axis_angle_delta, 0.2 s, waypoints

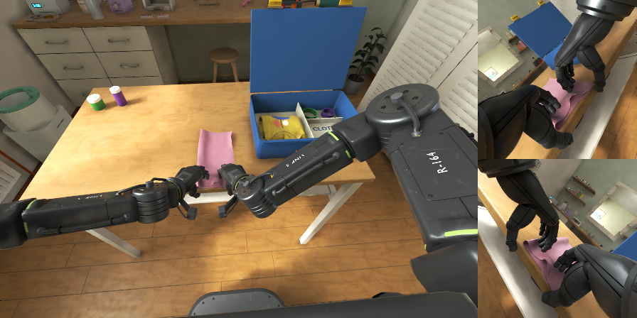R 450 9 10, 24 15 -96, 90 35 27, 46, tips 12 10 105, 18 68 106, 3 68 105, -10 69 102, -23 71 92. L 450 84 10, 22 -17 -96, -87 40 -27, 46, tips 12 -10 104, 18 -69 105, 3 -68 106, -11 -69 102, -24 -71 92. Base. Camera 129 -5 539, 62 -5 -79, -8 -100 0

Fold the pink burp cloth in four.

right position: -0.1 0.0 -0.6; rotation: 0.67 -0.74 0.00 0.6; gripper: 4.1; thumb: 0.0 0.5 0.0; index: 0.0 -0.3 0.0; middle: 0.0 -0.2 0.0; ring: 0.0 -0.6 0.0; little: 0.0 -0.6 0.0
left position: -0.1 0.0 -0.5; rotation: -0.11 -0.99 0.00 0.9; gripper: 4.0; thumb: 0.0 -0.5 0.0; index: 0.0 0.2 0.0; middle: 0.0 0.2 0.0; ring: 0.0 0.7 0.0; little: 0.0 0.7 0.0
base: 0.0 0.0 0.0
